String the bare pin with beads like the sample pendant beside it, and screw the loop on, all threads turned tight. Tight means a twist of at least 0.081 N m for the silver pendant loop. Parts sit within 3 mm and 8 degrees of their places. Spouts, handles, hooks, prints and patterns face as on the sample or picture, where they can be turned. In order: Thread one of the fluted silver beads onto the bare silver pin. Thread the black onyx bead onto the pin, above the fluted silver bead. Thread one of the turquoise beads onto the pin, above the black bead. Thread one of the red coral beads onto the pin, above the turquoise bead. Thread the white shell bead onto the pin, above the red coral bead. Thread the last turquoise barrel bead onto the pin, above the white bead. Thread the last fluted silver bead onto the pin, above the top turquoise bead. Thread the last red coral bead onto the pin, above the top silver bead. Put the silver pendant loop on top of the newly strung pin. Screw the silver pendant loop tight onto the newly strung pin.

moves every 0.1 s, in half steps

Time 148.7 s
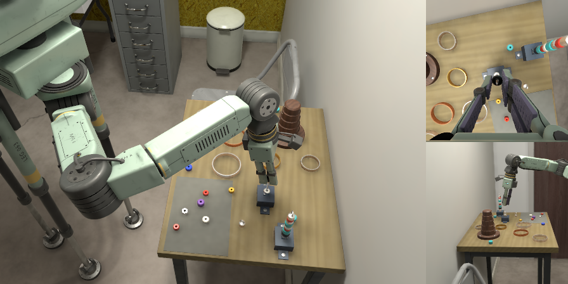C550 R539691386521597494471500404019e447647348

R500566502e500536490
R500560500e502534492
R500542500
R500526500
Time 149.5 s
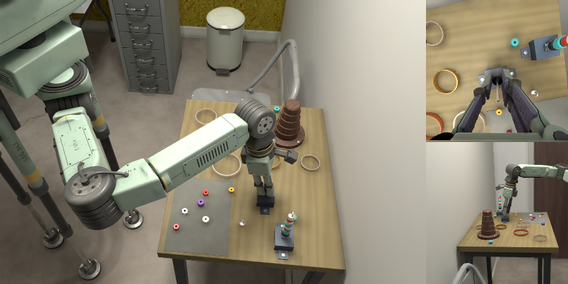C550 R539702386522597494471500404019e447654346

hold
hold
hold
hold
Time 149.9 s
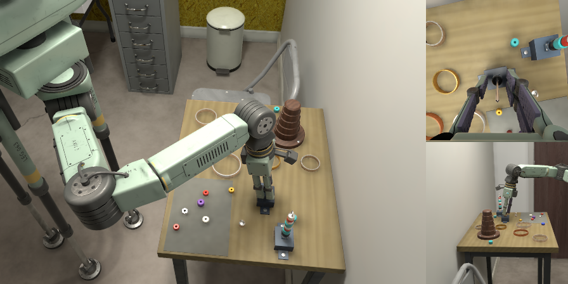C550 R539703386522597494471500404036e447654346

hold
R504492498
R510478496
R516474495500492502500
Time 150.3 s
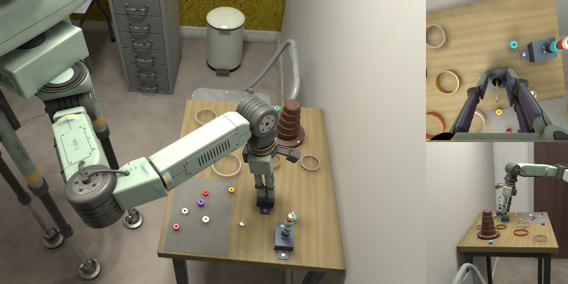C550 R540700385522597494471500404036e448653347

R520480495502480508500
R520490495501470512500
R520494495501464512500
R518498495501462512500
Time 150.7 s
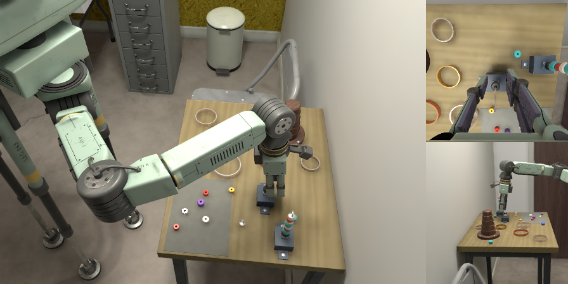C550 R545698384515599499493500400036e453653349

R518500495501464514500
R520504495499464514500
R520504495497464514500
R518506495497462512500
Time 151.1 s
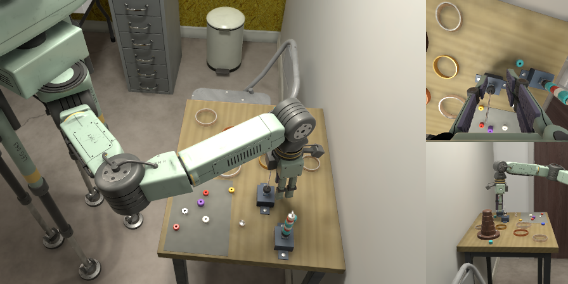C550 R548698383506600501515500401036e460653354

R516506495497462512500
R516508493495464512500
R516508493493464512500
R514508493493464512500
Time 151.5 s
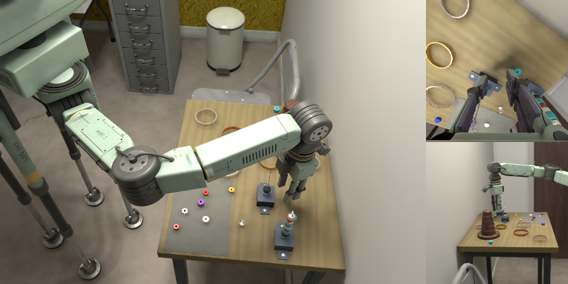C550 R552700382496600498544500410036e467653359

R514508493493462512500e531486529
R514508493491462512500e525480529
R512508491492464510500e525482527
R510508490492464510500e517494521
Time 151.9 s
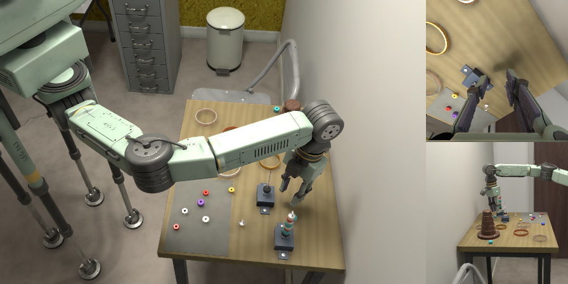C550 R554702380489599491566500425036e473650365

R509510488490464510500e517500519
R506510490488462509500
R507510488490464508500
R507508488490464508500
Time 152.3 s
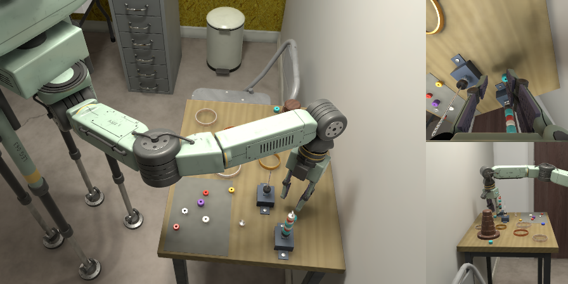C550 R556704378487597480583500444036e476650368

R505508486488464505500
R505508488488462505500
R503510486488462505500
R503512484490472504500
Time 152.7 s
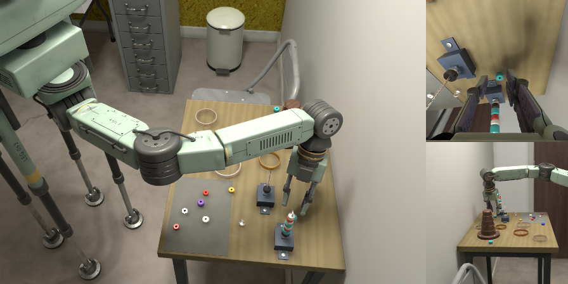C550 R557706375490594469595500468036e476650369

R503516478494486502500
R503516480
hold
hold
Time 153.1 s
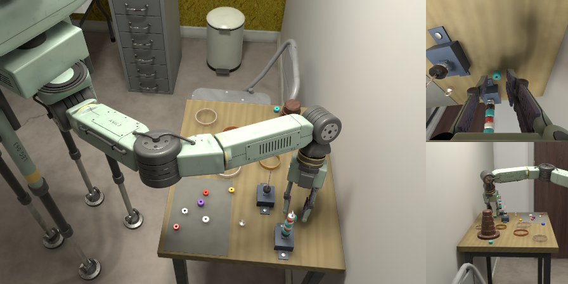C550 R557708372490594467596500471036e476651368

R500498500
hold
R500504498
R498512496
R496520494
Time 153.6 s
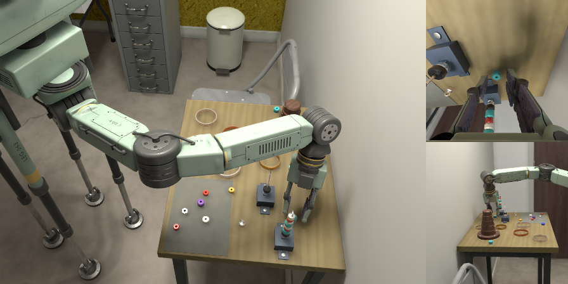C550 R557709372490594467596500471036e476651368

R496522494
R498516498
R500508500
hold
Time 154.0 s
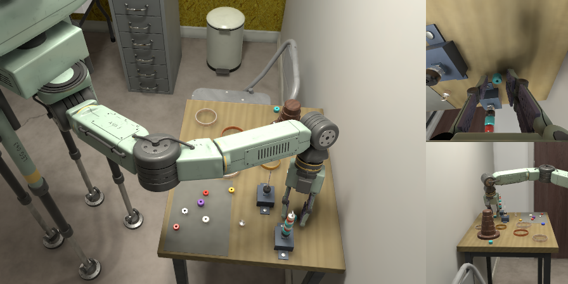C550 R557712371490594467596500471036e476652367

R500502500500500500493
hold
hold
hold
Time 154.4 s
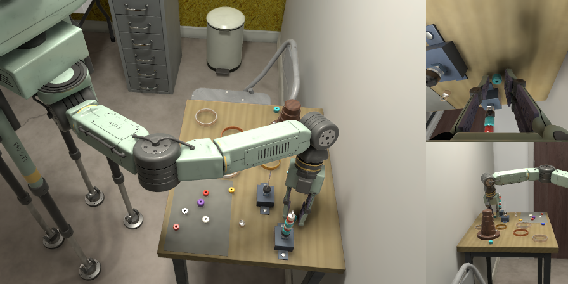C550 R557712371490594467596500471029e476653367

R500500500500500500485
hold
hold
hold
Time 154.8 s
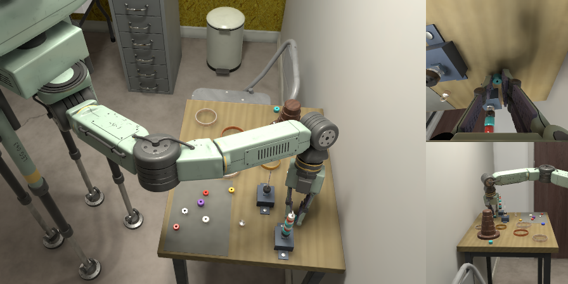C550 R557712371490594467596500471018e476653367

hold
hold
R500498500
R500482500
R498464502500498500500
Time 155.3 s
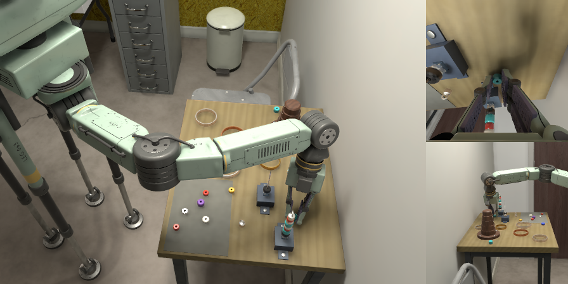C550 R557710371491594467596500471017e475652367

R496456504500490500500
R494456504500480500500
R494460506500472500500
R492462506500466500500
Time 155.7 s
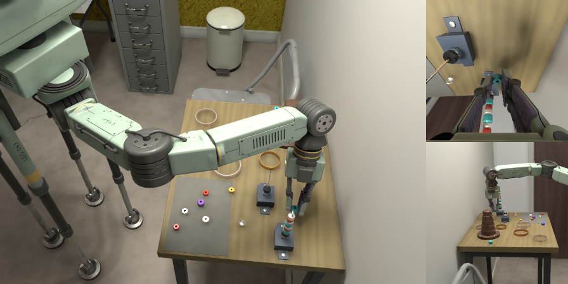C550 R555701372496594466599499487017e473647366

R490466508500462502500
R490466508500460502500
R488466509502460500500
R488466509502462500500
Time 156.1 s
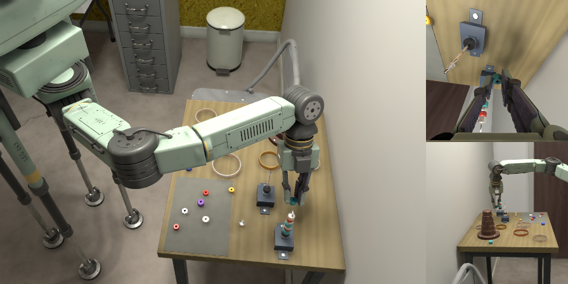C550 R553694374506594466599500515017e467642362

R485468511500462500500
R485470513500462500500
R483470513500460500500
R483470513500460502500
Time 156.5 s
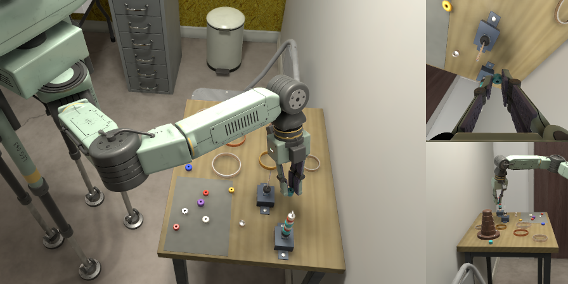C550 R550689376514594468592499538017e460639358

R483470513500460502500
R483472513500460500500
R481472515500462500500
R479474517502462500500
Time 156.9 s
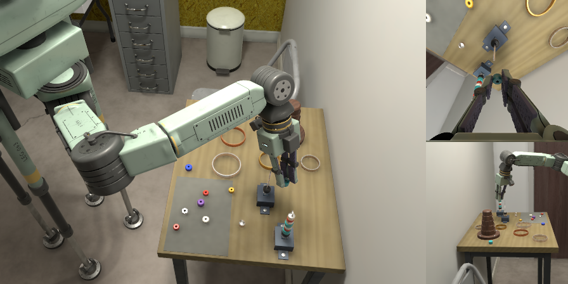C550 R546682379523594474576500565017e453637355

R479476517502460500500
R477478517500460500500e473510481
R477480519500462502500
R477486521500464502500
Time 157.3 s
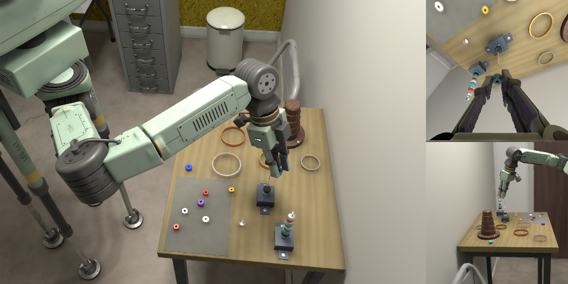C550 R542677383529594481554500584017e447638351

R479498517500472500500
R483510515500482500500
R490510510
R498504504
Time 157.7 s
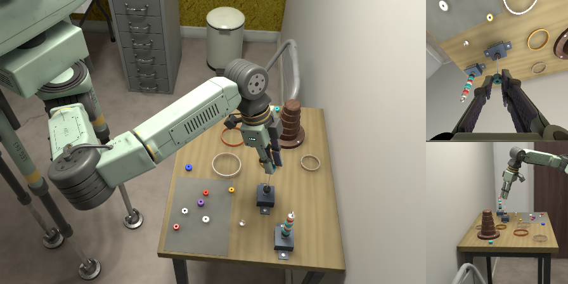C550 R538678386531594485545500589017e444640349

hold
hold
R500508500
R500516500
R500520500
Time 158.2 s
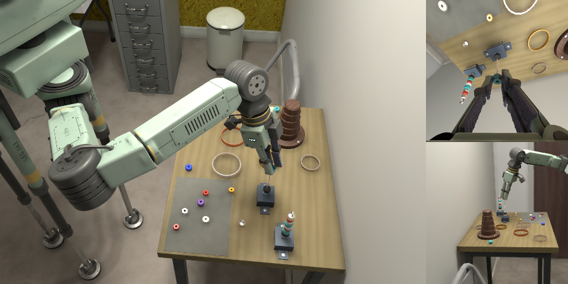C550 R539679386531594485545500589017e444641349

R500524500
R500538500
R500554500
R500564500
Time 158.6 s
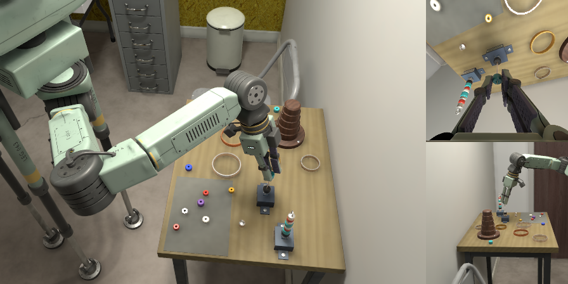C550 R539688386531594484545500589017e444644348

R500566500
R498554500
R500536500
R500516500
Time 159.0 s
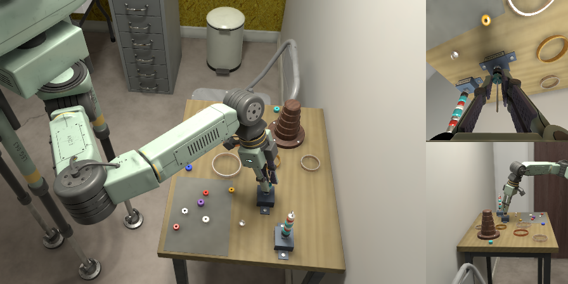C550 R539699386531594485545500589017e444649346

hold
hold
R500500500500500500518
hold
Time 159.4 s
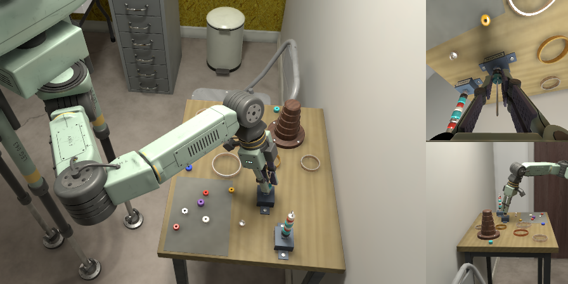C550 R539699386531594485545500589018e444649346

hold
hold
hold
hold
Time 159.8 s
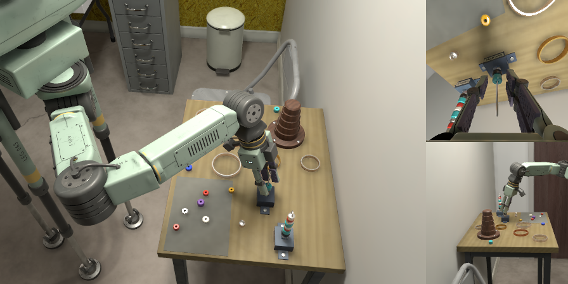C550 R539699386531594485545500589036e444649346

R494494504
R482484507
R471476511500504500500
R467472512500510500500
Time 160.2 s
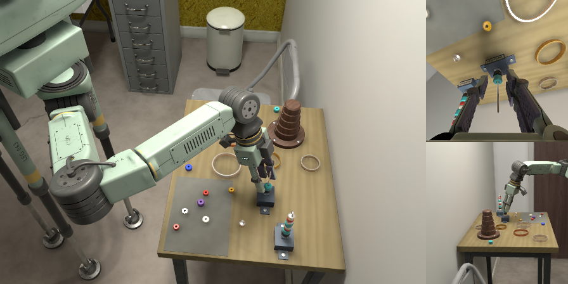C550 R535696387531594484546500589036e442647346

R465476514500518500500
R465482512500528500500
R467486510500536500500
R467490510500538502500
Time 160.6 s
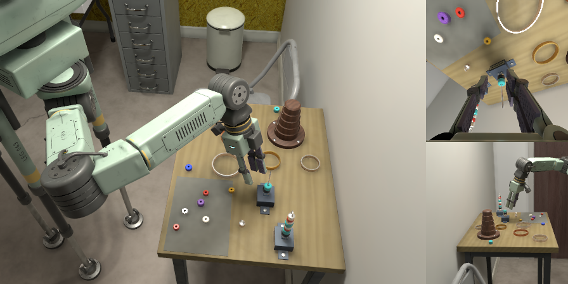C550 R528692390528594479561500579036e441642347

R467492510500538502500
R466496508502538500500
R466500506502538500500
R468504504500538500500
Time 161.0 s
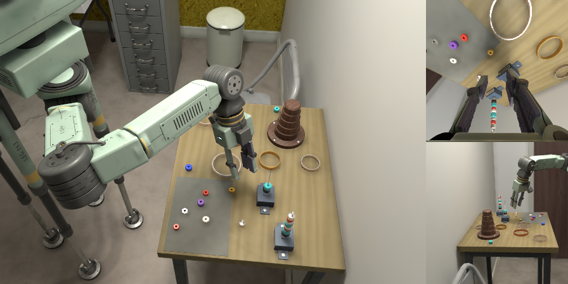C550 R521691391521594473580499560036e440638348

R468508504500536502500
R468510502500536502500
R468512502500538500500
R468514500500538500500
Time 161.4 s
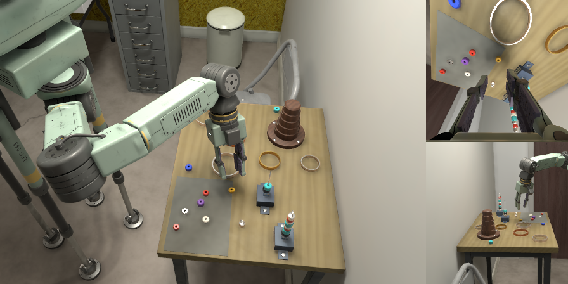C550 R515693392513594468593500536036e441634350

R470516501500536500500
R470518501502538502500e502502500
R472518501502536500500
R474522499500536500500
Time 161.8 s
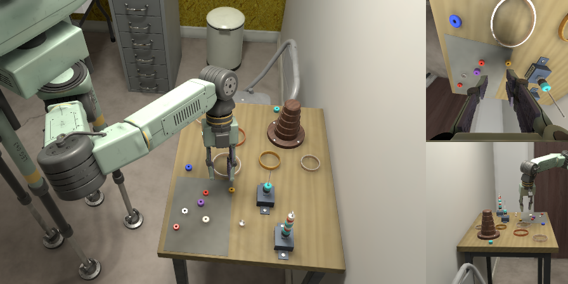C550 R509697392504594467599500510036e441634350

R474522497500536500500
R476524497500538502500
R476526497500538502500
R478528497500538500500
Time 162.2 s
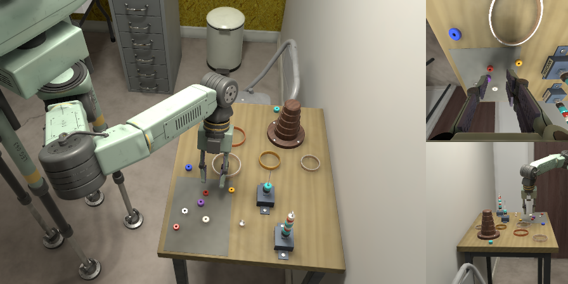C550 R503702391494594466599500484036e441634350

R482528497500530500500
R486528497500518500500
R490524500502510500500
hold
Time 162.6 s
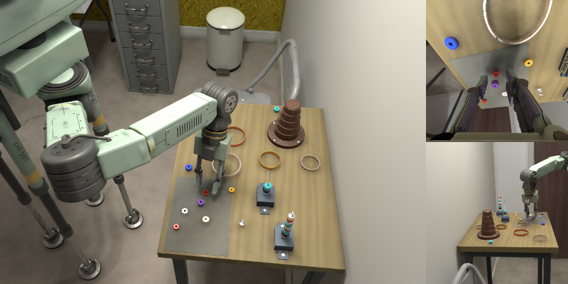C550 R500707391489594468595500468036e441635350

R498502500500500500500
hold
hold
R498510496510500496500
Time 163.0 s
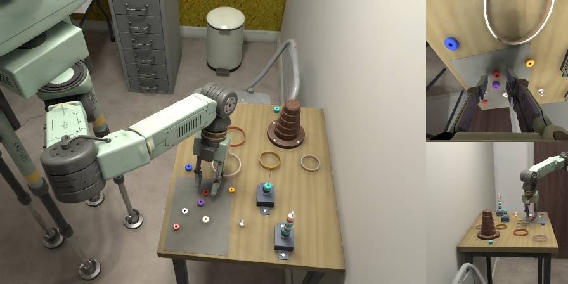C550 R500708391489594468595500468036e441636350

R496520492518500493500
R496526490524500491500
R496524494522500493500
R498514496514500497500
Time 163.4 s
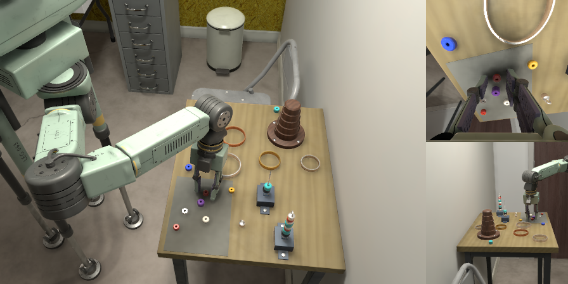C550 R499712389494598482595500468036e433642344

hold
hold
R500500500500500500490
hold
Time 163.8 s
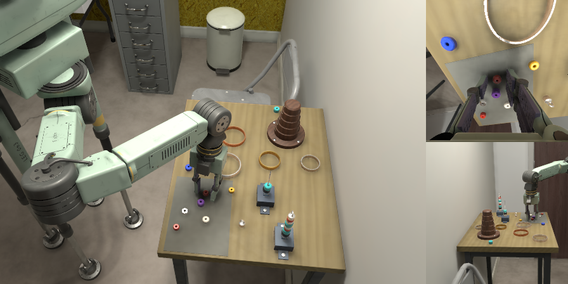C550 R499713389494599484595500468035e432644344

R500502500
hold
hold
R500502500500500500485
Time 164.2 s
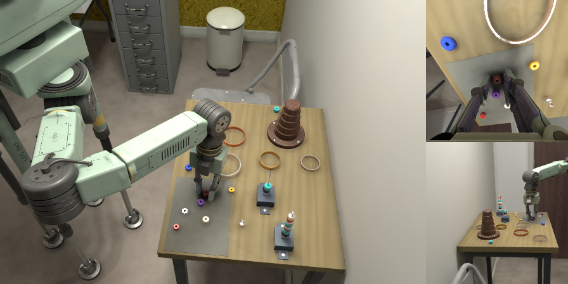C550 R499713389495599484595500468025e432644344

hold
hold
R500500500
hold
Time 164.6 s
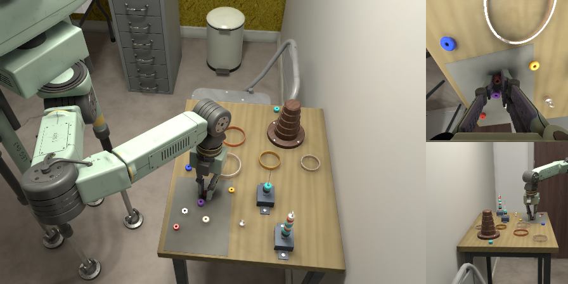C550 R499713389495599484595500468015e432644344

hold
R502492500
R508476498
R516462499500494500500
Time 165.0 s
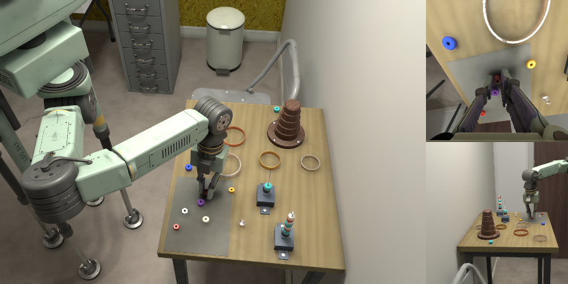C550 R500710389495599484595500469014e432643344

R522458499500482500500
R524462499500472500500
R526464497500466500500
R526466497500462500500
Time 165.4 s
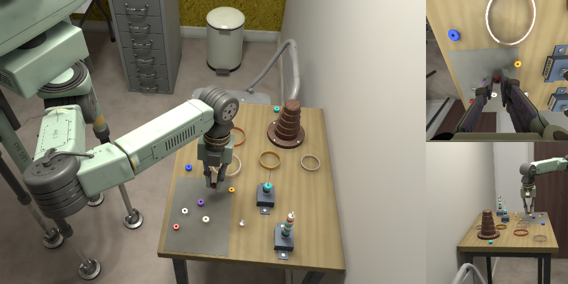C550 R505703389497599484599500485014e434641345

R528466497500462500500
R528466497500462500500
R530468497500462498500
R528470497498462498500
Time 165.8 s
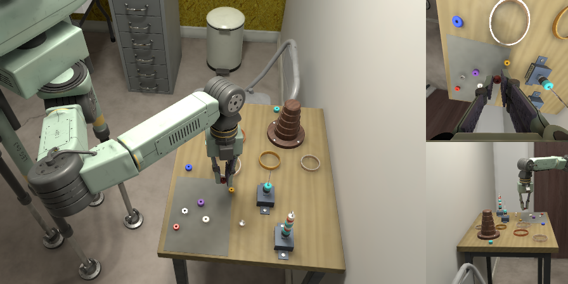C550 R511695388503599484599500516014e436641346

R530470497498462500500
R530470497500462500500
R532472498500462500500
R532472496500462500500
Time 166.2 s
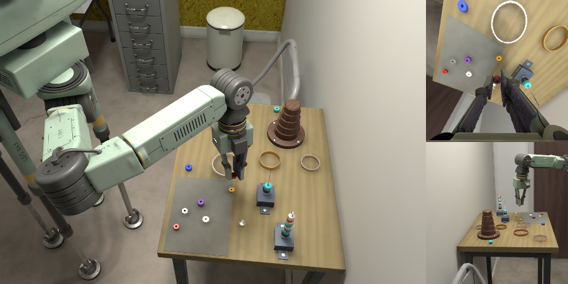C550 R518689388507599485591500542014e439641347

R532472496500462500500
R532472498500464500500
R534472498500462498500
R534474498500462498500
